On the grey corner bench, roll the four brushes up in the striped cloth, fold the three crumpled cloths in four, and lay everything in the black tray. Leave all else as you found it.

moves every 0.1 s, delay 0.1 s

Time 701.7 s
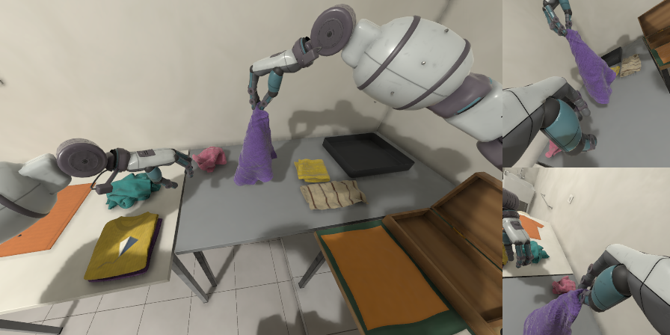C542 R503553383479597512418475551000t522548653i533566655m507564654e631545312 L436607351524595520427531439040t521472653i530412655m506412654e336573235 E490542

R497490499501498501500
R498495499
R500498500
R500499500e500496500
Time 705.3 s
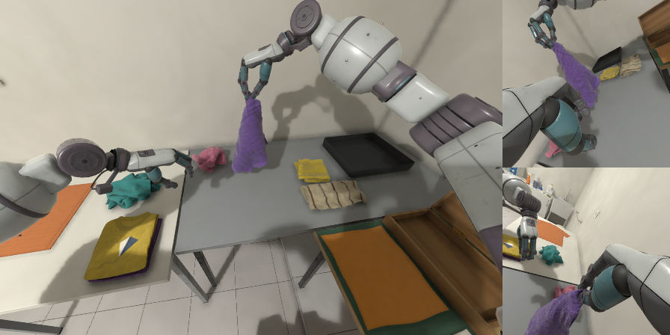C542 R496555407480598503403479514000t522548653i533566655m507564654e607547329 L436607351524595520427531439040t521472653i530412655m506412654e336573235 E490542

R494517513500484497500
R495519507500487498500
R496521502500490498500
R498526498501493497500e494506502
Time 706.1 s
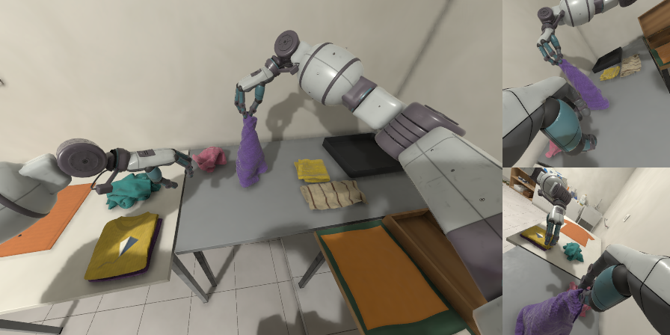C542 R493577409487599498402487486000t522548653i533566655m507564654e593554334 L436607351524595520427531439040t521472653i530412655m506412654e336573235 E490542

R501525485
R501522481500499499500
R503522478500499498500
R503521476500499498500
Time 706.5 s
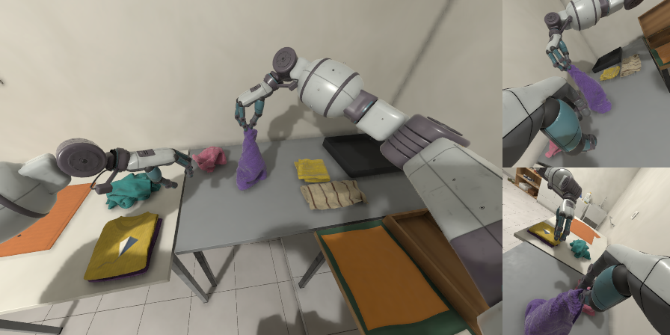C542 R494587401489599498402489485000t522548653i533566655m507564654e599560331 L436607351524595520427531439040t521472653i530412655m506412654e336573235 E490542

R503521474500499499500e519510489
R503521474500499499500e519508489
R504521474500499499500e518508489
R504521475500499499500
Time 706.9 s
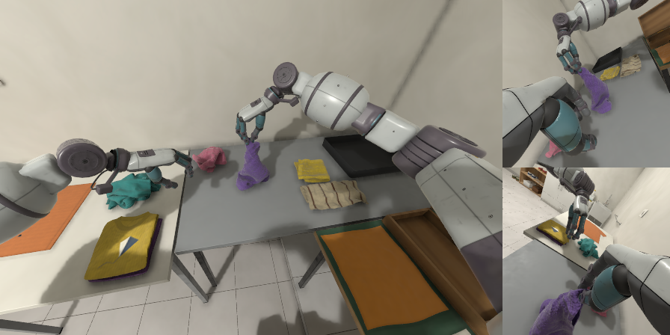C542 R495595392491600499402491484000t522548653i533566655m507564654e605563327 L436607351524595520427531439040t521472653i530412655m506412654e336573235 E490542

R504521477500499499500
R504521477
R504522477
R504521478499500499500
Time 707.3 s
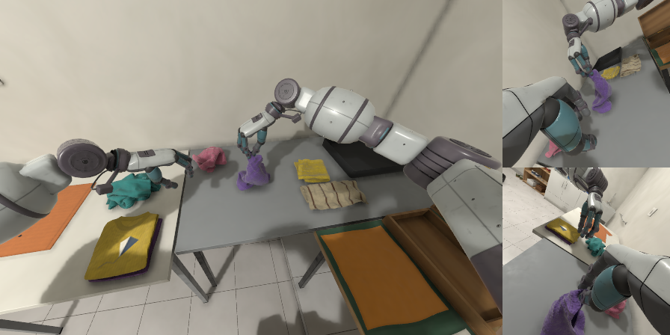C542 R497604381492600499402492483000t522548653i533566655m507564654e612567323 L436607351524595520427531439040t521472653i530412655m506412654e336573235 E490542

R504521478
R504520477500500499500e514505489
R504521477e515504489
R504519477
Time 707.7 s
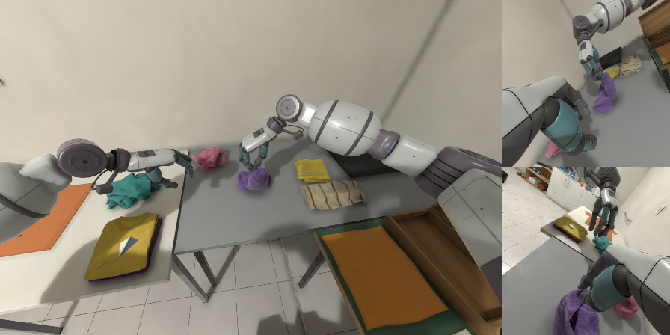C542 R499613372494600499402494483000t522548653i533566655m507564654e618571318 L436607351524595520427531439040t521472653i530412655m506412654e336573235 E490542

R504521476
R504520476500499499500
R505520476
R505520477500500499500
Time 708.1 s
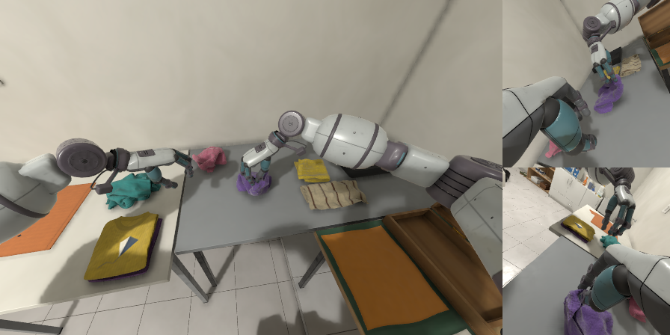C542 R501623360495600499402495482000t522548653i533566655m507564654e625574312 L436607351524595520427531439040t521472653i530412655m506412654e336573235 E490542

R504519477500500499500
R504520476e510502490
R504519475500500499500
R504519475500500498500
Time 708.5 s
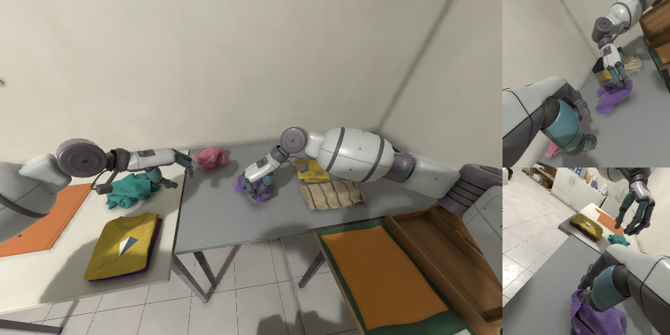C542 R503630351496600500402496482000t522548653i533566655m507564654e628576308 L436607351524595520427531439040t521472653i530412655m506412654e336573235 E490542

R504519475500500498500
R504518476
R504518476500500499500
R504516478
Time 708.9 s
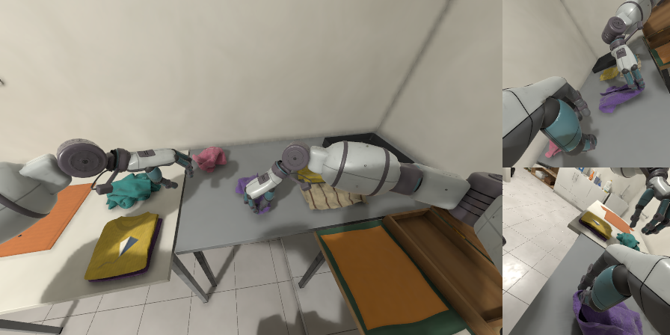C542 R504638341498600500402498483000t522548653i533566655m507564654e632578304 L436607351524595520427531439040t521472653i530412655m506412654e336573235 E490542

R503514481500500499500
R502510486500500499500
R502507490
R501504495
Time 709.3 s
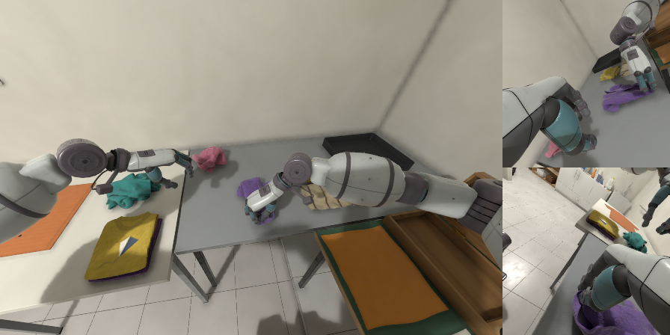C542 R506643334500600500401500483000t522548653i533566655m507564654e634579300 L436607351524595520427531439040t521472653i530412655m506412654e336573235 E490542

hold
hold
hold
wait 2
L506500504499501500500t500497500i500503500m500502500
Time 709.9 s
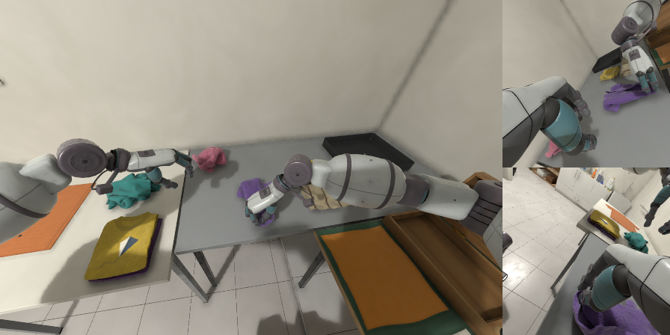C542 R506644333500600500401500483000t522548653i533566655m507564654e635580300 L436607351524595520427531439040t521472653i530412655m506412654e336573235 E490542

L513500509498503501500t500495500i500505500m500505500
L521501515497504502500t500499500i500501500m500501500e512505532
L527501519496505503500t500493499i500504499m500502500
L529501520495506503500t500499500i500502500
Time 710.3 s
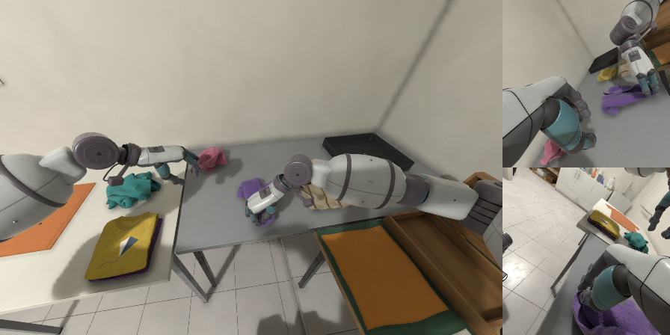C542 R506644333500600500401500483000t522548653i533566655m507564654e635580300 L442607355523596516424528441034t522469653i530415655m506414654e339574242 E490542

L529502519495506503500t500496500i500503500
L528503518495506503500t501491498i500507499m500504499
L528504517495506503500t500501500i500499500m500501500
L528504517496506503500
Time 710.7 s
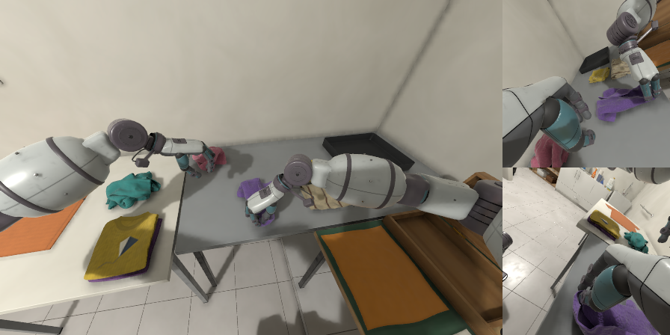C542 R506644333500600500401500483000t522548653i533566655m507564654e635580300 L454608363520598506418520447022t522461652i530421654m506418654e348578260 E490542

L528505516496506504500t499506501i500496501e524499535
L527505516495506504500
L527506515495506503500
L527507514496505503500
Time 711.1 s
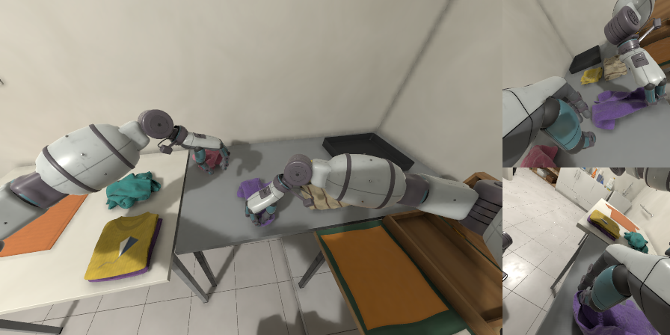C542 R506644333500600500401500483000t522548653i533566655m507564654e635580300 L466611369515599497412512453030t521467653i530417655m506417654e359578276 E490542

L526507514496505503500
L526507513495506503500
L527508512495506503500
L527508511496506503500e529496526
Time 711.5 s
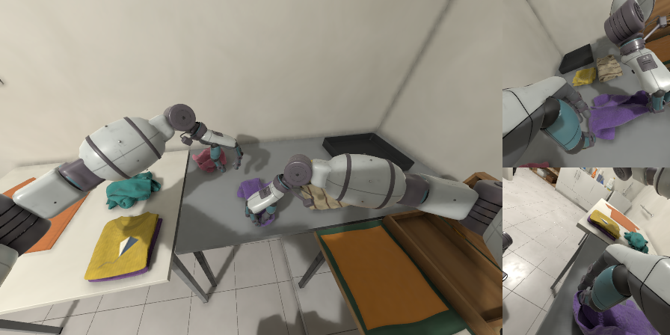C542 R506644333500600500401500483000t522548653i533566655m507564654e635580300 L477614374510599489408505460030t521467653i530417655m506417654e371579288 E490542

L526508510496506503500
L525509510494505503500
L525512510493504503500
L526515510493504503500
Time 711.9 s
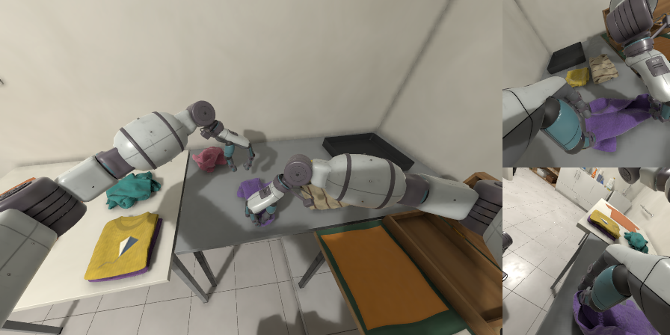C542 R506644333500600500401500483000t522548653i533566655m507564654e635580300 L488618378505598480405498468030t521467653i530417655m506417654e384578299 E490542

L525518510493504503500
L524520509492504503500
L523521508492504502500e537500517
Re500496502 L521519506494503502500
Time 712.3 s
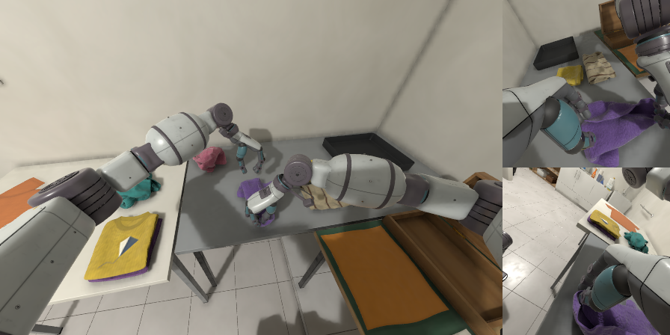C542 R506644333500600500401500483000t522548653i533566655m507564654e635580300 L498625382499595468404491475030t521467653i530417655m506417654e401579308 E490542

L518516506495502502500
L513512504496502502500
L509510502498502501500
L505505501
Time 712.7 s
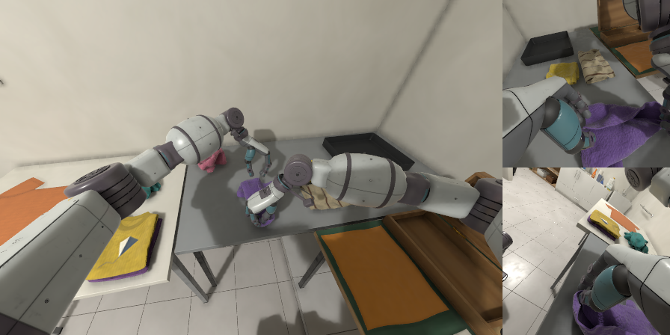C542 R506644333500600500401500483000t522548653i533566655m507564654e635579300 L505632384496592461403487479030t521467653i530417655m506417654e414579313 E490542

L501502500500500500500
hold
hold
L501502500
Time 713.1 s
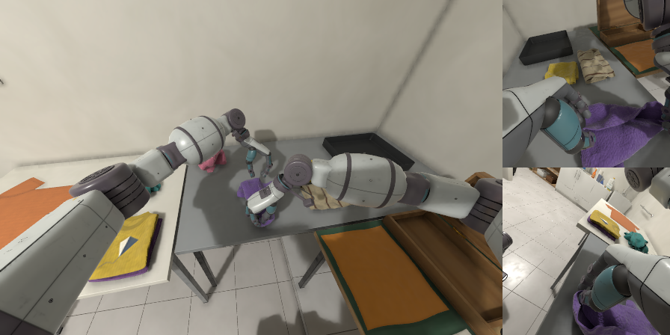C542 R506644333500600500401500483000t522548653i533566655m507564654e635579300 L505632384496592461403487480030t521467653i530417655m506417654e416579313 E490542

L502505499
L503508498
L503510498500500501500
L502512498
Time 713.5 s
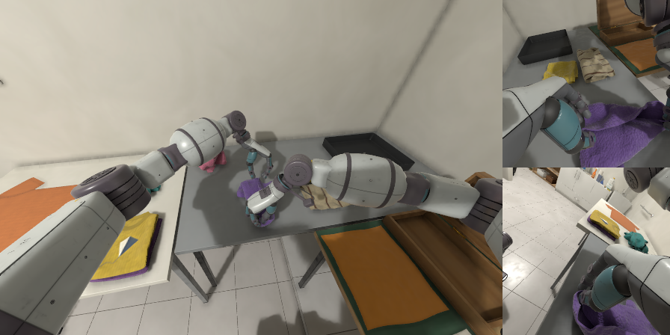C542 R506644333500600500401500483000t522548653i533566655m507564654e635579300 L506635383495592461403486480030t521467653i530417655m506417654e416580313 E490542

L502512498
L502512498
L502511499
L502510499
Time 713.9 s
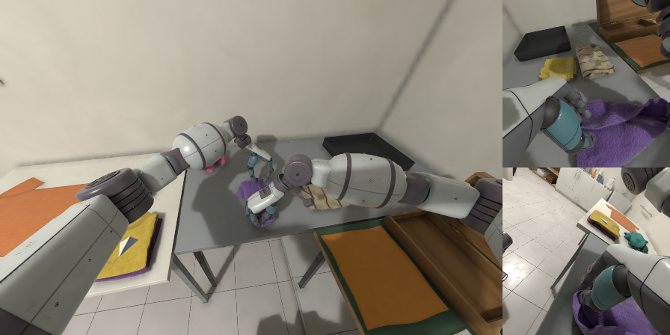C542 R506644333500600500401500483000t522548653i533566655m507564654e635579300 L507640382495592461403486479030t521467653i530417655m506417654e417583312 E490542

L501509499
L500507499
L500505499
hold
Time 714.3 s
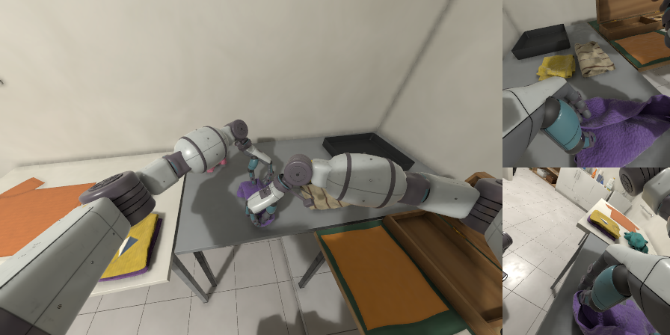C542 R506644333500600500401500483000t522548653i533566655m507564654e635579300 L507643382495592461403486480030t521467653i530417655m506417654e418585311 E490542

hold
L500500500
hold
Lt500498500i500503500m500501500
L499503499t500495500i500506500m500504500
L499504499i500506500
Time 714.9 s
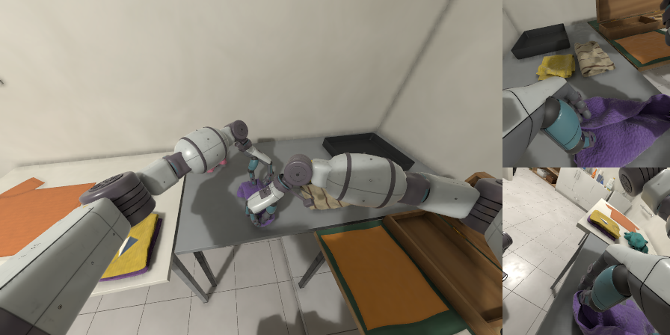C542 R506644333500600500401500483000t522548653i533566655m507564654e635579300 L507644382495592461403486479028t521466653i530418655m506417654e418585311 E490542

L499504499t500496500i500506500m500505500
Lt500496500i500506500m500505500
Li500506499m500505500
Lt500496500i500507499m500505500
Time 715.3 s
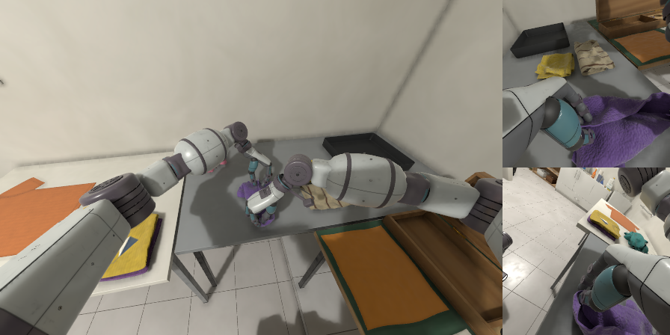C542 R506644333500600500401500483000t522548653i533566655m507564654e635579300 L507645382495592461403486480015t522461653i530426655m506424654e418586311 E490542

Lt500496500i500506500m500505500
Lt500496500m500505500
Lt500496500i500505500m500505500
Lt500495500i500506500m500505500
